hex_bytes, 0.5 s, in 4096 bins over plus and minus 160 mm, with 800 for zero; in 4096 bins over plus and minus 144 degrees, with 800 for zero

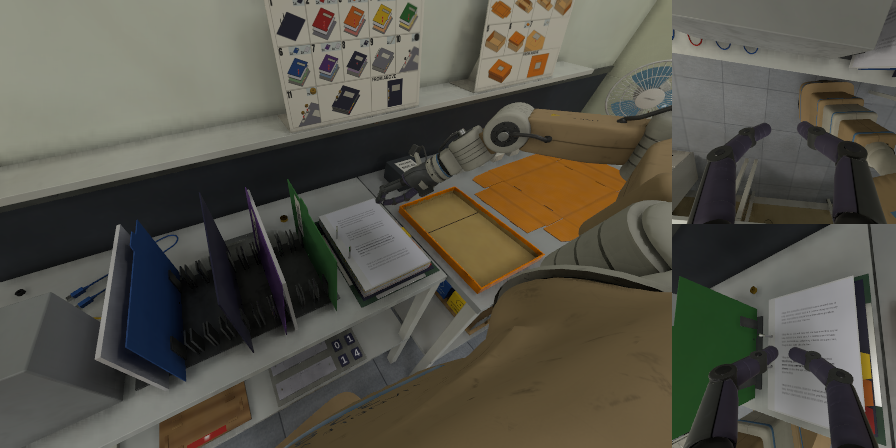R 128 436 506, -61 76 22, 78 53 33, 11, tips 0 -15 145, 0 13 145. L -509 259 -83, 0 100 0, 80 0 60, 30, tips 0 24 146, 0 -23 147. Base. Head -37 46. Camera 606, 0 72 69, 100 0 0

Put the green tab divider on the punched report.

7EE154775741815786F608008207FF8007DA805800800800800800800C27800800800800800800800800800800800
